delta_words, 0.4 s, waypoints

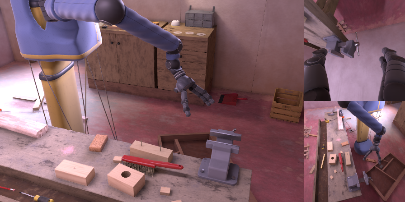R 222 734 1246, 48 68 -55, 72 5 69, 152, tips 0 -92 177, 15 90 178, -15 90 178. Camera 1775, -1 49 87, 100 3 0

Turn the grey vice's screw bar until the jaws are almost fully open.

R right 10 down 16 near 27 tipnear 3 cw 5 tipright 1i500500500m500500500
